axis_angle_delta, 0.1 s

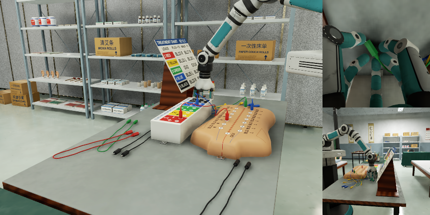R 584 335 24, 2 0 -100, -99 17 -2, 31, tips 0 -41 144, 20 -6 147, 8 11 146, -9 12 147, -20 -7 147. Base. Camera -628 981 395, 91 -31 -27, -32 -95 -1

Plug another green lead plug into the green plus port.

position: 0.0 0.0 0.7; rotation: -0.37 0.93 -0.03 0.1; gripper: 3.0; thumb: 0.0 0.0 0.2; index: 0.0 0.0 0.0; middle: 0.0 0.0 0.0; ring: 0.0 0.0 0.0; little: 0.0 0.0 0.0
